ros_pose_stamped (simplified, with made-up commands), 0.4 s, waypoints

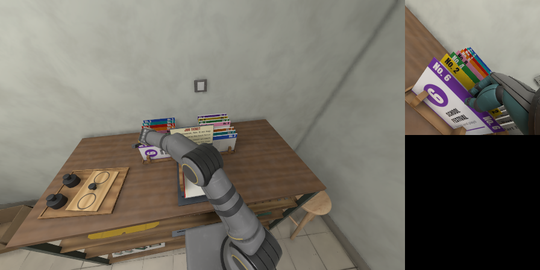R 593 309 146, 13 0 -99, 99 0 13, 0, tips 13 36 103, 19 43 106, 4 44 105. Base. Camera 24 146 696, 73 -13 -67, -17 -99 0
pose: {position: {x: 0.5934, y: 0.3085, z: 0.1459}, orientation: {x: 0.706, y: 0.705, z: 0.046, w: 0.048}}
gripper: {position: 0.0000}
thumb: {thumb_x: 0.0132, thumb_y: 0.0363, thumb_z: 0.1034}
index: {index_x: 0.0186, index_y: 0.0432, index_z: 0.1057}
middle: {middle_x: 0.0045, middle_y: 0.0438, middle_z: 0.1052}
base: {forward: 0.0000, left: 0.0000, turn_left: 0.000}

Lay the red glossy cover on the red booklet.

pose: {position: {x: 0.5784, y: 0.3085, z: 0.1463}, orientation: {x: 0.706, y: 0.705, z: 0.045, w: 0.048}}
thumb: {thumb_x: 0.0181, thumb_y: 0.0692, thumb_z: 0.0809}
index: {index_x: 0.0146, index_y: 0.0158, index_z: 0.0884}
middle: {middle_x: 0.0042, middle_y: 0.0291, middle_z: 0.0965}
base: {forward: 0.0000, left: 0.0001, turn_left: 0.000}
